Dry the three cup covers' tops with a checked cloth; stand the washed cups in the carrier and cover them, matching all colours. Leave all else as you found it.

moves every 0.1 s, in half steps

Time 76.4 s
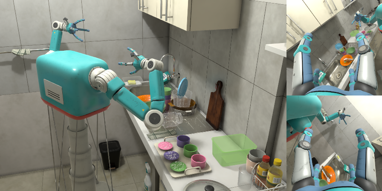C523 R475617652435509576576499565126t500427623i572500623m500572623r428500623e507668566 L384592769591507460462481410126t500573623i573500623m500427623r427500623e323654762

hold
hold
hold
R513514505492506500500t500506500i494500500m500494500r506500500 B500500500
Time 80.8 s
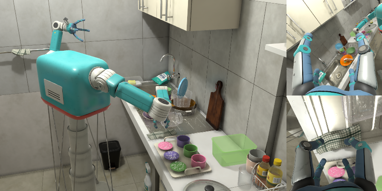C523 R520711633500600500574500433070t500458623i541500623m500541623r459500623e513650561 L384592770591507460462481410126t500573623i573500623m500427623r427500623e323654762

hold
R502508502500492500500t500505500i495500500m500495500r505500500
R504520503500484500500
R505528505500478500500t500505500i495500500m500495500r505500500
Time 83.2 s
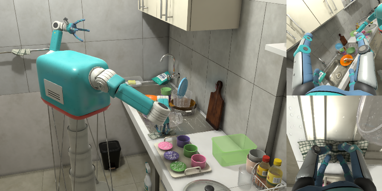C523 R522727636500600500591500458021t500484624i520500623m500518623r480500623e512658566 L384592770591507460462481410126t500573623i573500623m500427623r427500623e323654762

Rt500506500i495500500m500495500r505500500
Rt500506500i495500500m500495500r505500500
Rt500506500i495500500m500495500r505500500
Rt500506499i494500500m500494500r505500500
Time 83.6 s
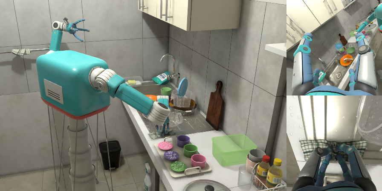C523 R522727636500600500591500458012t500489624i516500624m500514624r483500624e512658566 L384592770591507460462481410126t500573623i573500623m500427623r427500623e323654762

Rt500507499i494500500m500494500r506500500
Rt500507499i493500499m500493499r507500499
Rt500507499i492500499m500492499r507500499
Rt500508496i489500495m500489495r510500495
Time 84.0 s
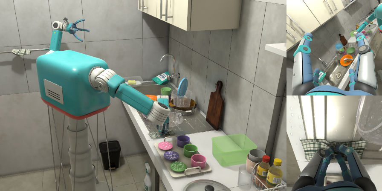C523 R523727636500600500591500458006t500492625i514500626m500512625r486500625e512658566 L384592770591507460462481410126t500573623i573500623m500427623r427500623e323654762

Rt500520487i472500482m500473482r527500483
Rt500530477i460500466m500461466r538500468
Rt500532473i458500461m500460461r540500463
Rr539500464
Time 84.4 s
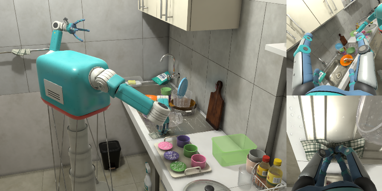C523 R523727636500600500591500458003t500493624i512500624m500509624r489500623e512658566 L384592770591507460462481410126t500573623i573500623m500427623r427500623e323654762

Ri459500462
hold
hold
hold
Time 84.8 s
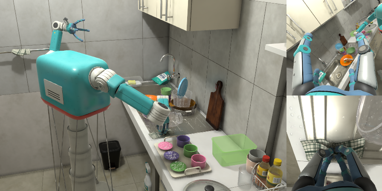C523 R523727636500600500591500458003t500493624i512500624m500509624r489500623e512658566 L384592770591507460462481410126t500573623i573500623m500427623r427500623e323654762

hold
hold
hold
hold
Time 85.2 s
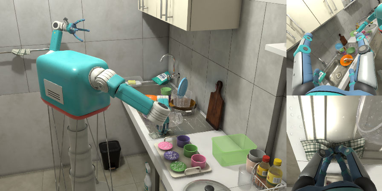C523 R523727636500600500591500458003t500493624i512500624m500509624r489500623e512658566 L384592770591507460462481410126t500573623i573500623m500427623r427500623e323654762

hold
hold
hold
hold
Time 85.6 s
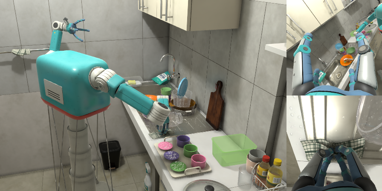C523 R523727636500600500591500458003t500493624i512500624m500509624r489500623e512658566 L384592770591507460462481410126t500573623i573500623m500427623r427500623e323654762

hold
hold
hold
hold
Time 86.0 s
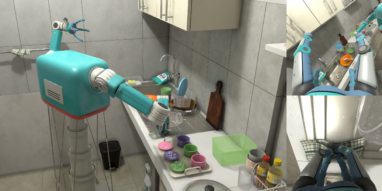C523 R523727636500600500591500458003t500493624i512500624m500509624r489500623e512658566 L384592770591507460462481410126t500573623i573500623m500427623r427500623e323654762

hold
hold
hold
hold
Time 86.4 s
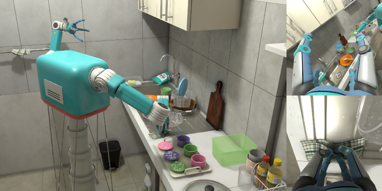C523 R523727636500600500591500458003t500493624i512500624m500509624r489500623e512658566 L384592770591507460462481410126t500573623i573500623m500427623r427500623e323654762

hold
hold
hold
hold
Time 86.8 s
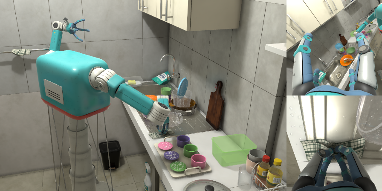C523 R523727636500600500591500458003t500493624i512500624m500509624r489500623e512658566 L384592770591507460462481410126t500573623i573500623m500427623r427500623e323654762

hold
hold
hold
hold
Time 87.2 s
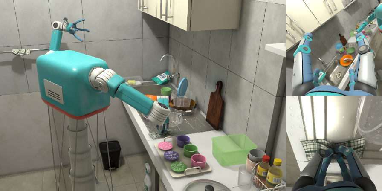C523 R523727636500600500591500458003t500493624i512500624m500509624r489500623e512658566 L384592770591507460462481410126t500573623i573500623m500427623r427500623e323654762

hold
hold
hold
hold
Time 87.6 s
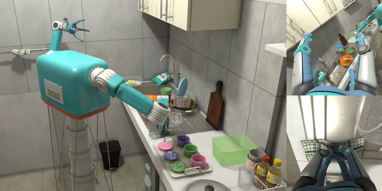C523 R523727636500600500591500458003t500493624i512500624m500509624r489500623e512658566 L384592770591507460462481410126t500573623i573500623m500427623r427500623e323654762

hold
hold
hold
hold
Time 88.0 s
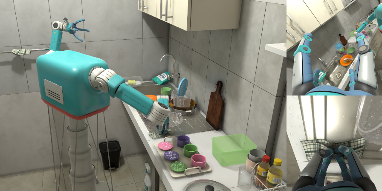C523 R523727636500600500591500458003t500493624i512500624m500509624r489500623e512658566 L384592770591507460462481410126t500573623i573500623m500427623r427500623e323654762

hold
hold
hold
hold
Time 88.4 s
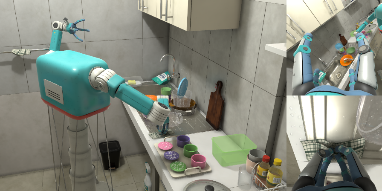C523 R523727636500600500591500458003t500493624i512500624m500509624r489500623e512658566 L384592770591507460462481410126t500573623i573500623m500427623r427500623e323654762

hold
R498500498
R498482498
R498458498
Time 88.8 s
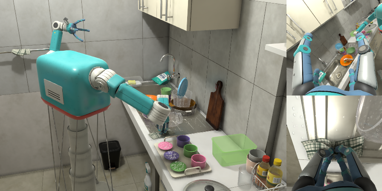C523 R522724635500600500591500458003t500493624i512500624m500509624r489500623e512657565 L384592770591507460462481410126t500573623i573500623m500427623r427500623e323654762

R500430500
R500416500
R500410498
R499408496
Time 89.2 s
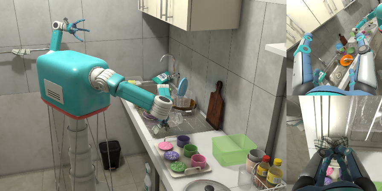C523 R523706635500600500590500457003t500493624i512500624m500509624r489500623e515649564 L384592770591507460462481410126t500573623i573500623m500427623r427500623e323654762

R499414484
R500424471
R502452462
R502478460
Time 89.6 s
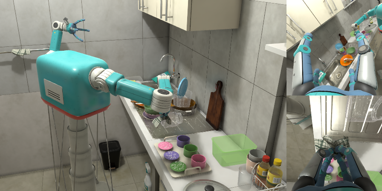C523 R523693629500600500590500457003t500493624i512500624m500509624r489500623e515637558 L384592770591507460462481410126t500573623i573500623m500427623r427500623e323654762

R501492474
hold
hold
hold
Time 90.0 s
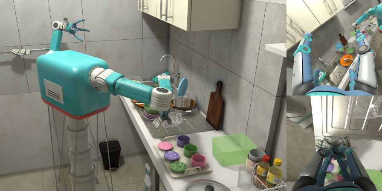C523 R523693627500600500590500457003t500493624i512500624m500509624r489500623e514634555 L384592770591507460462481410126t500573623i573500623m500427623r427500623e323654762

hold
hold
R498500498
R501500496
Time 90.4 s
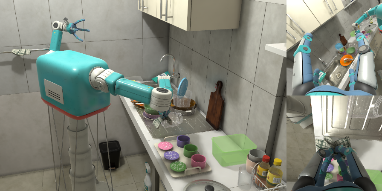C523 R523693627500600500590500457003t500493624i512500624m500509624r489500623e514634555 L384592770591507460462481410126t500573623i573500623m500427623r427500623e323654762

hold
hold
hold
R498498500
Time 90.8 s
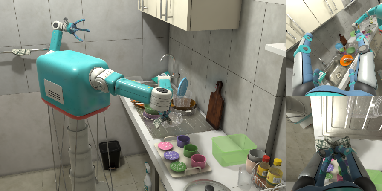C523 R523693626500600500590500457003t500493624i512500624m500509624r489500623e514634555 L384592770591507460462481410126t500573623i573500623m500427623r427500623e323654762

hold
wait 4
R499496494
R502496472
R502498447
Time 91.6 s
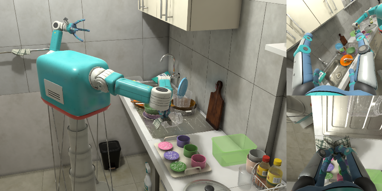C523 R523693625500600500590500457003t500493624i512500624m500509624r489500623e513631553 L384592770591507460462481410126t500573623i573500623m500427623r427500623e323654762

R504498429
R503498423
R503500425
R502506431500500502500e474340538
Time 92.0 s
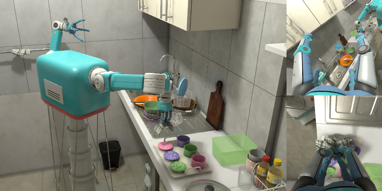C523 R524693608500600500591500458003t500493624i512500624m500509624r489500623e505606546 L384592769591507460462481410126t500573623i573500623m500427623r427500623e323654762

R503510433e478376549
R508524440
R505560456500500498500
R501586476
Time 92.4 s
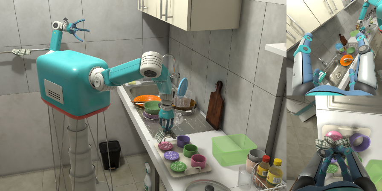C523 R525701596500600500591500458003t500493624i512500624m500509624r489500623e503594551 L384592770591507460462481410126t500573623i573500623m500427623r427500623e323654762

R500590490
R500576498
R500554502
R500534502
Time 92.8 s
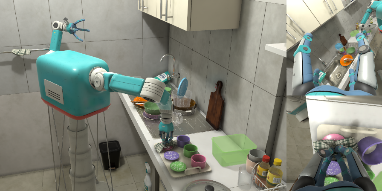C523 R525718595500600500591500458003t500493624i512500624m500509624r489500623e504619542 L384592770591507460462481410126t500573623i573500623m500427623r427500623e323654762

R500514500
hold
hold
R498500498
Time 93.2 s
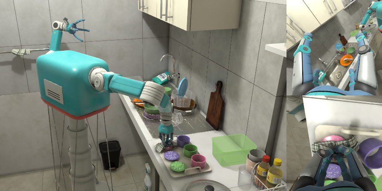C523 R525720595500600500591500458003t500493624i512500624m500509624r489500623e504622541 L384592770591507460462481410126t500573623i573500623m500427623r427500623e323654762

R498502500
R496504499
R496504499
hold
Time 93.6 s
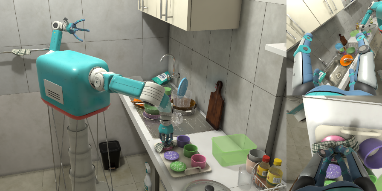C523 R525720595501600500591499458003t500493624i512500624m500509624r489500623e504622541 L384592770591507460462481410126t500573623i573500623m500427623r427500623e323654762

hold
R512502502t500531474
R524502505
R520502490
